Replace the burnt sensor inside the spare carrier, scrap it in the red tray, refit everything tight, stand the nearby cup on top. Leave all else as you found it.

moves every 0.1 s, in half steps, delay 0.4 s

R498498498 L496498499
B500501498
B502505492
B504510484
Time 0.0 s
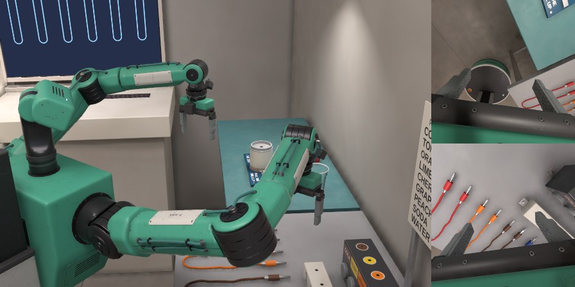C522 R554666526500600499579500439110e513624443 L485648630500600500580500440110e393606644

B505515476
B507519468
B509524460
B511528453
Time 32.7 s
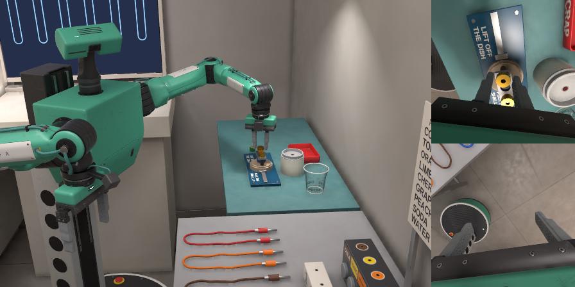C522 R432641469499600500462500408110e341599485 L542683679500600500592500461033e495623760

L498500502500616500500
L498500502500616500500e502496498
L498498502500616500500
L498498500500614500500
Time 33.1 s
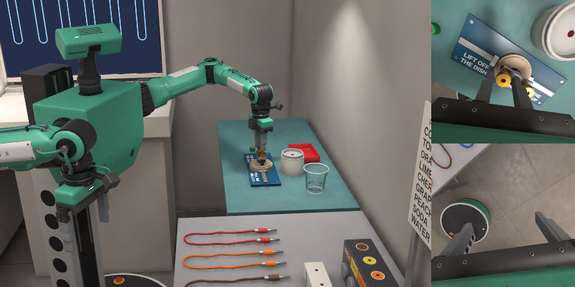C522 R432641469499600500462500408110e341599485 L542683679500600500533500406032e495624760

L498500500500614500500
L500500500500616498500e503496495
L500498502500616498500
L498496502500614500500
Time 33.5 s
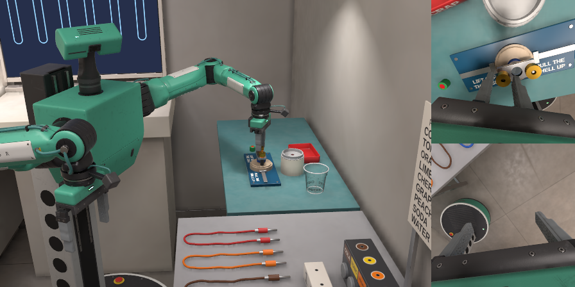C522 R432641469499600500462500408110e341599485 L542683679499600500452500413032e495624760

L496500503502614500500
L498500500502616498500
L498500500500616500500e502500500
L498498502500616500500
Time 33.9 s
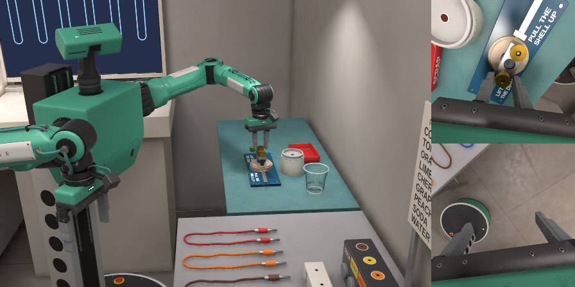C522 R432641469499600500462500408110e341599485 L542683679500600500403500477032e495624760

L498498502500616500500
L498500500500614500500e502498498
L500498500500614500500
L500498500500616498500
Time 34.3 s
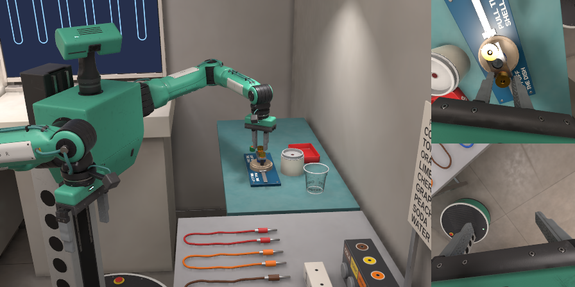C522 R432641469499600500462500408110e341599485 L542683679500600500418500557032e495625760

L498498502500616498500
L498500502500616500500e502496498
L498498502500600500481
L498498500500522500500
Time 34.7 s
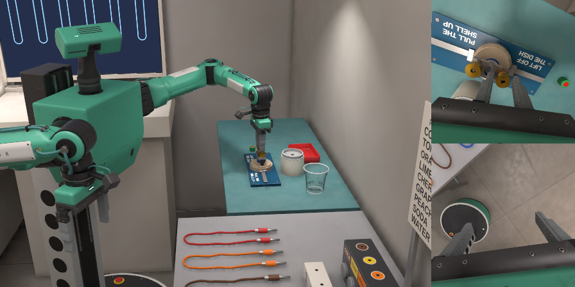C522 R432641469499600500462500408110e341599485 L542683679500600500486500599032e495625760

L498498500500438500500
L498498500500394500500
L498498500500384500500e502494498
L498498500500384500500
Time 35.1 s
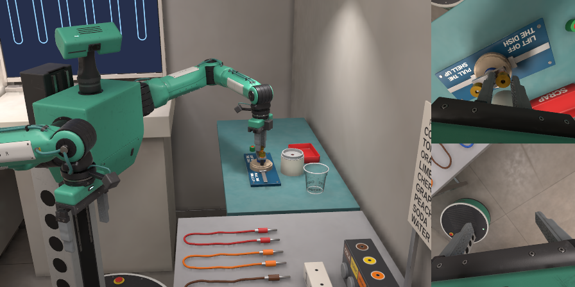C522 R432641469499600500462500408110e341599485 L542683679500600500562500579024e495625760

L498498500500384500500
L498498500500384500500
L498498500500384500500e502498500
L498498500500386500500
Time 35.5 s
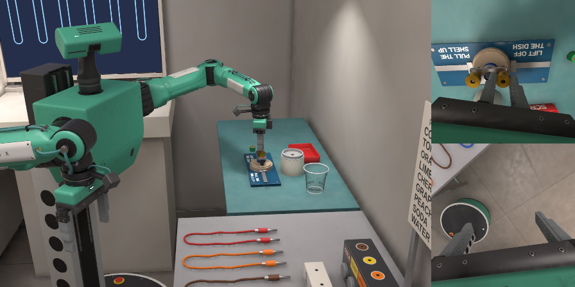C522 R432641469499600500462500408110e341599485 L542683679500600500506500600023e495625760

L498498502500386500500
L498498502498384500500e500498500
L498498502500384500500
L496498501500384500500
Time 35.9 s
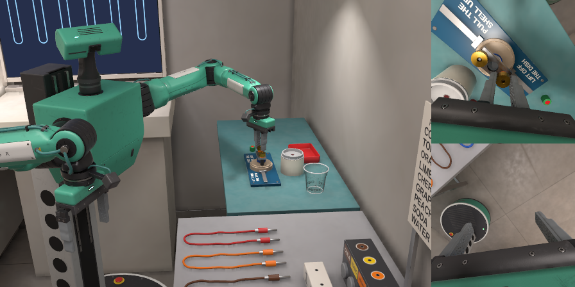C522 R432641469499600500462500408110e341599485 L542683679500600501430500572023e495625759

L496498501500384500500e500496500
L496498501500386500500
L496498501500386500500
L496498501500384500500e500494500
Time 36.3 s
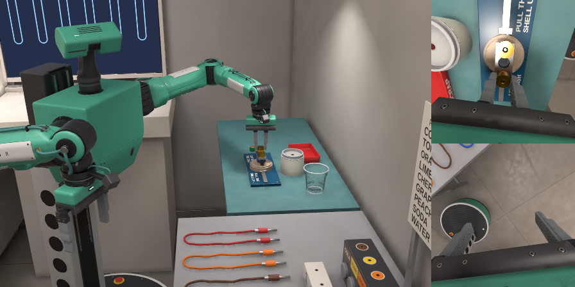C522 R432641469499600500462500408110e341599485 L542683679500600501400500496023e495625759

L496498501500384500500
L496498501500384500500
L496498501500384500500
L496498501500384500500e502494498
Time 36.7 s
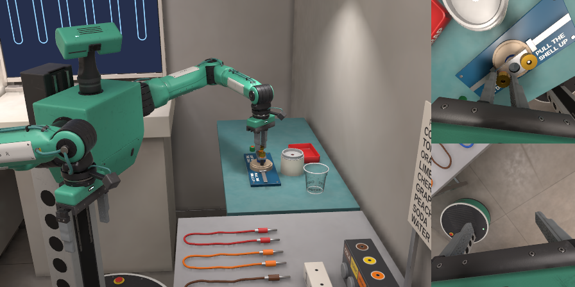C522 R432641469499600500462500408110e341599485 L542683679499600500435500424023e495625759

L496498501500386500500
L496498501500386500500
L496498501500384500500
L496498501500384500500
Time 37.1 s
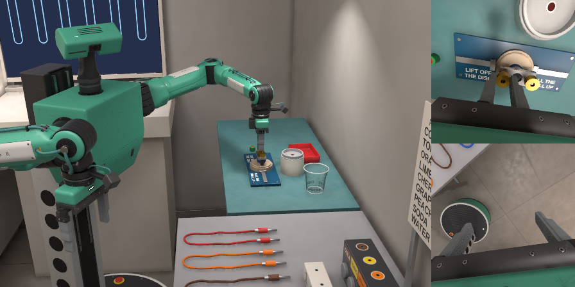C522 R432641469499600500462500408110e341599485 L542683679499600500514500401023e495624760

L496498501500392500500e500494500
L496498501500432500500
L498498500500474500500
hold
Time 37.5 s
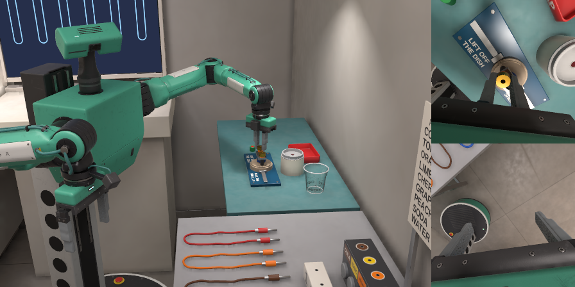C522 R432641469499600500462500408110e341599485 L542683679500600500583500444023e495624760

hold
L496498501500546500510
L496498501500594500509
L498498500500614500500
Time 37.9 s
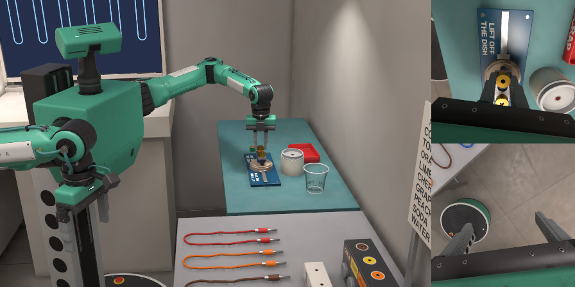C522 R432641469499600500462500408110e341599485 L542683680500600500600500492023e495623760

L498498502500616500500e502496498
L500498502500616500500
L498498500500616500500
L498500500500614500500
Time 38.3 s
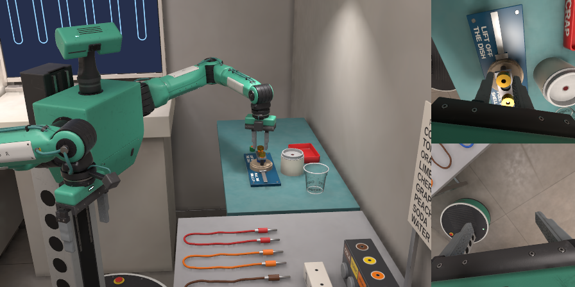C522 R432641469499600500462500408110e341599485 L541683679500600500592500461033e495624760

L498498500500614500500e502496498
L498498502500616500500
L498498502500616500500
L498500502500616500500
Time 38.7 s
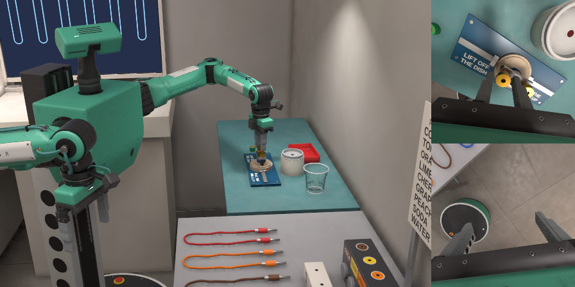C522 R432641469499600500462500408110e341599485 L542683679499600500533500405032e495624760

L500500502500616498500e502498498
L500498500500614498500
L498496500500614500500
L496498501502616500500
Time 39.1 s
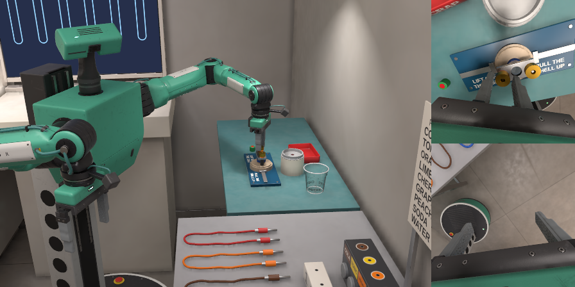C522 R432641469499600500462500408110e341599485 L541683679499600500452500412032e495624760

L498500502502616500500e502500500
L498500502500616500500
L498498502500614500500
L498498500500614500500e502498498
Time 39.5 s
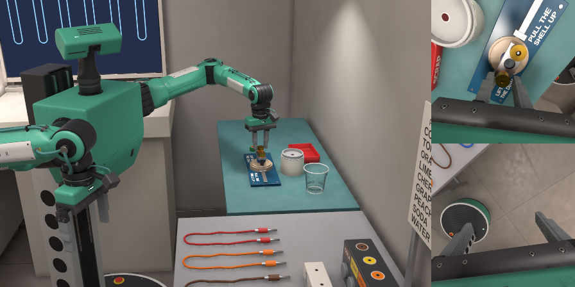C522 R432641469499600500462500408110e341599485 L542683679500600500403500476032e495625760

L498498500500616500500
L500498500500616500500
L498500502500616498500
L498500502500616498500e500500500
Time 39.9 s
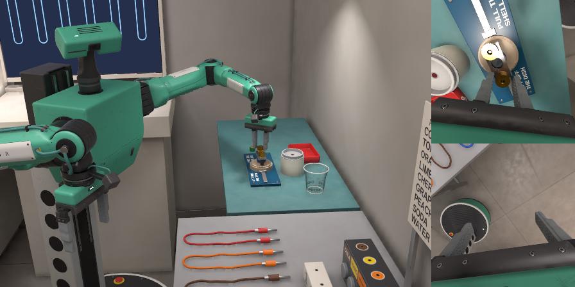C522 R432641469499600500462500408110e341599485 L542683680500600500417500556032e495625760

L498498502500614500500
L500496500500614500500
L498500500500600500481e502496498
L498500502500524500500
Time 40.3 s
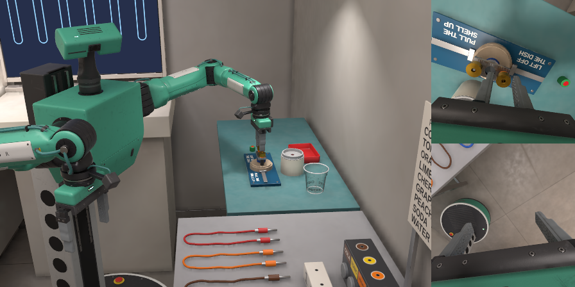C522 R432641469499600500462500408110e341599485 L542683679500600500487500599032e495626760

L498498502500438500500
L498496500500394500500
L498496500500384500500
L498496500500384500500e502494498
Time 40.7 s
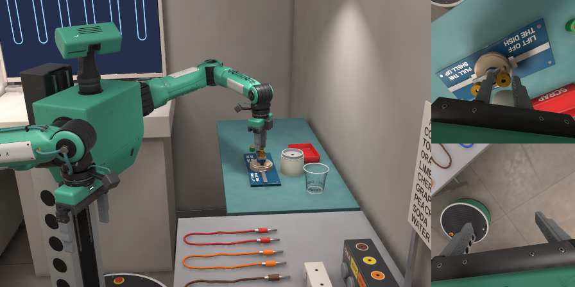C522 R432641469499600500462500408110e341599485 L542683679500600500562500579031e495625760

L498496500500384500500
L498496500500384500500
L498496500500384498500
L498496500500386498500e502498500
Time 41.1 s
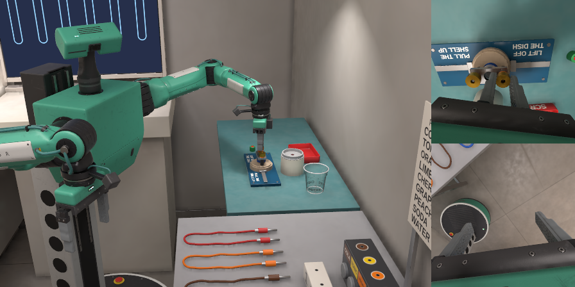C522 R432641469499600500462500408110e341599485 L542683679500600500507500600023e495626760

L498496502498386500500
L498496502498384500500e500496500
L496496503500384500500
L496496501500384500500e502494498
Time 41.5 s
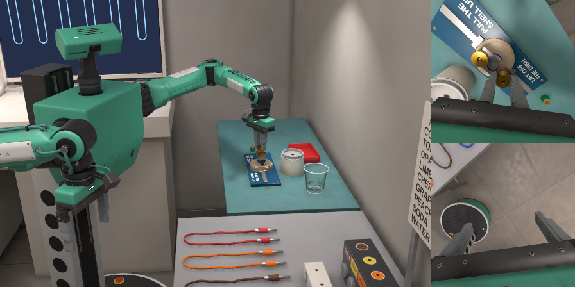C522 R432641469499600500462500408110e341600485 L542683679500600501430500572023e495625759

L496496501500384500500
L496496501500384500500
L496496501500386500500
L496496501500386500500e502494498
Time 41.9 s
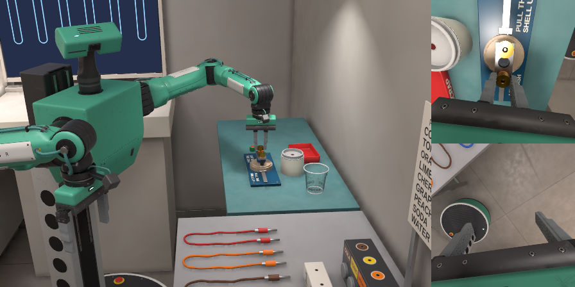C522 R432641469499600500462500408110e341599485 L542683679500600500400500496023e495625760

L496496501500384500500
L496496501500384500500
L496496501500384500500
L496496501500386500500e502494498
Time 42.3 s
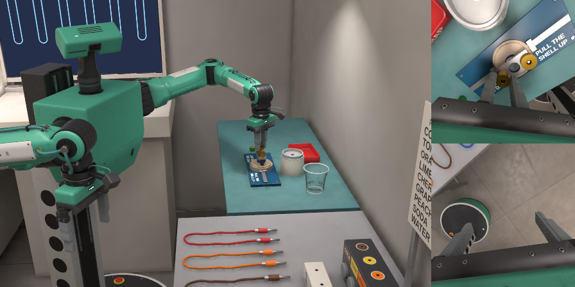C522 R432641469499600500462500408110e341599485 L542683679499600500436500424023e495625759

L496496501500386500500
L496496501500384500500
L498498500500384500500e500500502
L498500500498386500500
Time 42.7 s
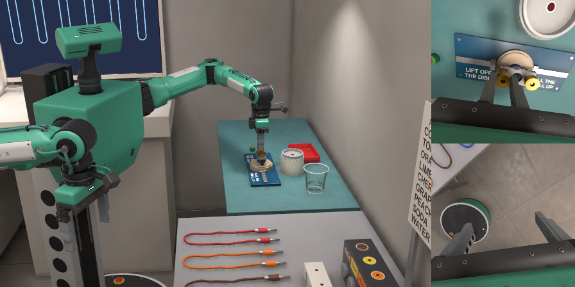C522 R432641469499600500462500408110e341599485 L542683679499600500514500401023e495625760

L498498500498392498500e500492498
L498496500500430500500
L498490500500474500500
L498492500500496500500
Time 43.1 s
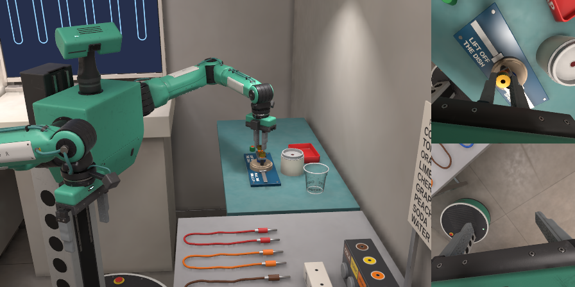C522 R432641469499600500462500408110e341599485 L542682679500600500583500444023e495624760

hold
hold
L498500502
hold
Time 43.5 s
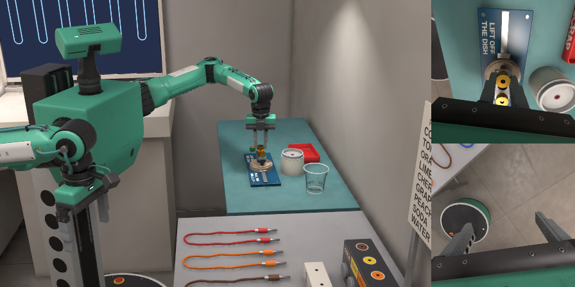C522 R432641469499600500462500408110e341599485 L542682679500600500600500492023e495623760

hold
hold
L498500502
hold
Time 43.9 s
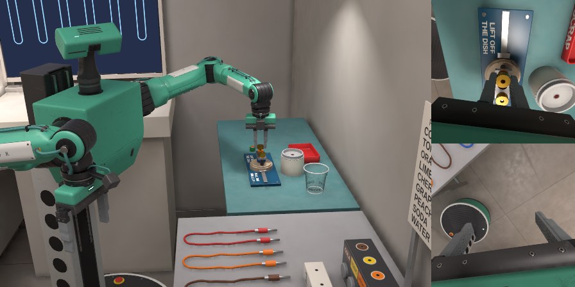C522 R432641469499600500462500408110e341599485 L542682679500600500600500492023e495623760

L498500502
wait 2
L498488502500504500500
L498478502500514500500
L501474504500536500500
L504478510500560500500
